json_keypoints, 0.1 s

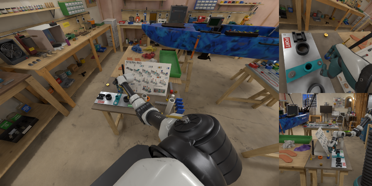R 633 -316 920, 0 21 -98, 99 -10 -2, 16, tips 17 25 106, 17 68 108, 7 43 74, -10 41 65, -22 39 60. Base. Head -41 47. Camera 53 -57 1546, 51 -45 -73, -66 -75 0
{"arm": {"points": [633.4, -341.3, 1037.2, 615.4, -314.2, 920.3, 651.0, -318.0, 919.5], "thumb": [16.9, 25.0, 106.1], "index": [17.1, 68.4, 107.7], "middle": [6.5, 43.2, 73.9], "ring": [-10.3, 41.2, 65.0], "little": [-21.7, 38.7, 59.7]}, "base": [0.0, 0.0, 0.000], "head": [-0.720, 0.817]}

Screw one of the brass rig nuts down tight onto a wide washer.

{"arm": {"points": [633.9, -341.6, 1047.0, 615.8, -314.4, 930.1, 651.3, -318.1, 929.2], "thumb": [16.9, 24.8, 106.0], "index": [16.9, 68.6, 107.7], "middle": [6.5, 43.2, 74.0], "ring": [-10.4, 40.2, 65.6], "little": [-21.5, 38.8, 59.9]}, "base": [-0.1, 0.1, 0.000], "head": [-0.717, 0.818]}
